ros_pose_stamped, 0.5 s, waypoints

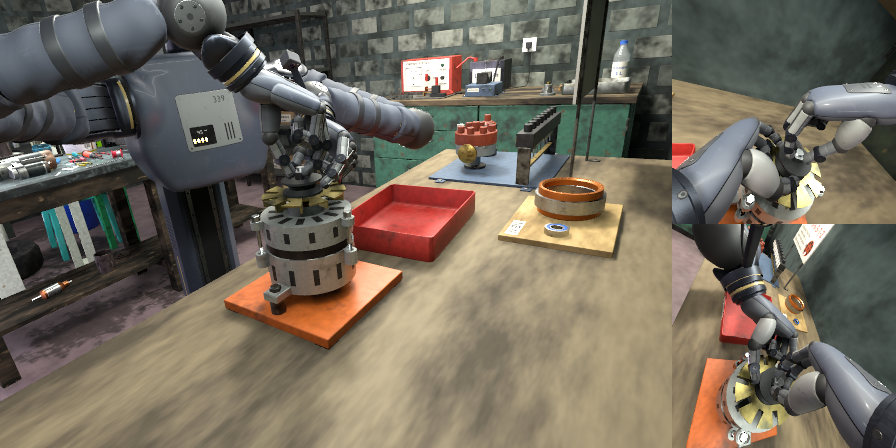R 515 -42 206, 2 -1 -100, 24 97 0, 7, tips 20 35 124, 26 61 126, 5 53 123, -10 42 56, -22 41 51. L 506 -24 185, 30 -81 -50, -94 -35 0, 29, tips 14 -17 124, 14 -78 125, 6 -45 63, -10 -42 56, -22 -42 51. Camera 1002 -344 345, -75 55 -37, 62 78 -9
right_pose: {position: {x: 0.5154, y: -0.0425, z: 0.2057}, orientation: {x: 0.122, y: 0.993, z: -0.002, w: 0.009}}
right_gripper: {position: 0.0074}
right_thumb: {thumb_x: 0.0201, thumb_y: 0.0347, thumb_z: 0.1235}
right_index: {index_x: 0.0256, index_y: 0.0615, index_z: 0.1257}
right_middle: {middle_x: 0.0052, middle_y: 0.0528, middle_z: 0.1231}
right_ring: {ring_x: -0.0098, ring_y: 0.0422, ring_z: 0.0562}
right_little: {little_x: -0.0217, little_y: 0.0414, little_z: 0.0507}
left_pose: {position: {x: 0.5062, y: -0.0242, z: 0.1849}, orientation: {x: 0.712, y: -0.495, z: 0.408, w: 0.286}}
left_gripper: {position: 0.0289}
left_thumb: {thumb_x: 0.0145, thumb_y: -0.0174, thumb_z: 0.1243}
left_index: {index_x: 0.0144, index_y: -0.0778, index_z: 0.1249}
left_middle: {middle_x: 0.0063, middle_y: -0.0447, middle_z: 0.0629}
left_ring: {ring_x: -0.0100, ring_y: -0.0425, ring_z: 0.0559}
left_little: {little_x: -0.0217, little_y: -0.0415, little_z: 0.0507}

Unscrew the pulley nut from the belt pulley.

right_pose: {position: {x: 0.5124, y: -0.0395, z: 0.2057}, orientation: {x: -0.079, y: 0.997, z: 0.003, w: 0.000}}
right_gripper: {position: 0.0000}
right_thumb: {thumb_x: 0.0111, thumb_y: 0.0557, thumb_z: 0.1145}
right_index: {index_x: 0.0214, index_y: 0.0449, index_z: 0.1196}
right_middle: {middle_x: 0.0062, middle_y: 0.0508, middle_z: 0.1221}
right_ring: {ring_x: -0.0099, ring_y: 0.0432, ring_z: 0.0552}
right_little: {little_x: -0.0214, little_y: 0.0415, little_z: 0.0505}
left_pose: {position: {x: 0.5062, y: -0.0248, z: 0.1848}, orientation: {x: 0.711, y: -0.496, z: 0.408, w: 0.287}}
left_gripper: {position: 0.0137}
left_thumb: {thumb_x: 0.0168, thumb_y: -0.0440, thumb_z: 0.1172}
left_index: {index_x: 0.0175, index_y: -0.0512, index_z: 0.1190}
left_middle: {middle_x: 0.0063, middle_y: -0.0447, middle_z: 0.0628}
left_ring: {ring_x: -0.0101, ring_y: -0.0427, ring_z: 0.0556}
left_little: {little_x: -0.0212, little_y: -0.0411, little_z: 0.0516}
